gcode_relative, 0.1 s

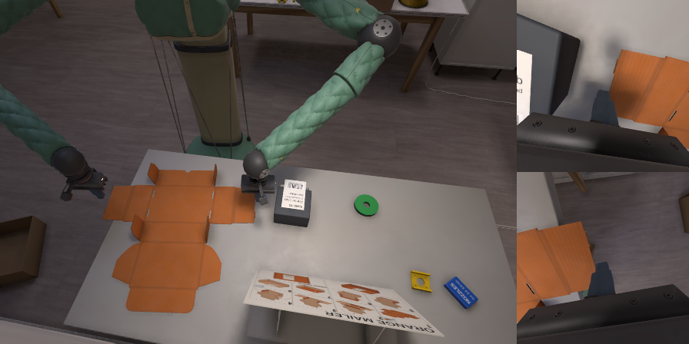R 705 -271 38, -1 0 -100, 1 -100 0, 0. L 700 313 39, -1 -1 -100, 1 -100 1, 0. Base. Camera 1217 360 959, -57 -5 -82, -5 100 -3

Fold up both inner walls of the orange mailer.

T1 G91 G1 X1.1 Y-1.2 Z-0.6 A0.0 B0.0 C0.0 S1.3
T2 G91 G1 X1.0 Y1.1 Z0.0
